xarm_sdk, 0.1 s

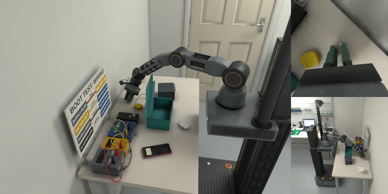R 684 -134 847, 35 46 -81, 79 -61 -1, 17. Base. Camera 306 1020 1682, 18 -81 -56, -98 -19 -4
arm.set_servo_cartesian([684.3, -134.1, 846.6, -179.3, -35.4, 51.7])
arm.set_gripper_position(151)
base.move(0.0, 0.0, 0.0)

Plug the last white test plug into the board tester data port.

arm.set_servo_cartesian([684.3, -134.1, 846.7, -179.4, -35.4, 51.7])
arm.set_gripper_position(241)
